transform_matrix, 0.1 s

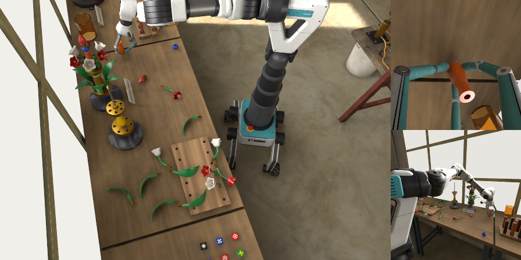R -16 -820 47, 1 -29 -96, 7 -96 29, 28, tips 0 -21 199, 17 9 199, -19 10 199. Base. Camera 1117 -301 1289, -49 -5 -87, -12 99 1
matrix: 0.997 0.074 0.015 -0.016 0.075 -0.955 -0.287 -0.820 -0.007 0.287 -0.958 0.047; gripper: 0.028; thumb: 0.000 -0.021 0.199; index: 0.017 0.009 0.199; middle: -0.019 0.010 0.199
base: 0.000 0.000 0.000

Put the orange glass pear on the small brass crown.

matrix: 0.984 0.175 0.042 0.008 0.180 -0.947 -0.266 -0.805 -0.007 0.269 -0.963 0.110; gripper: 0.014; thumb: 0.000 -0.011 0.196; index: 0.003 0.002 0.194; middle: -0.004 0.002 0.195
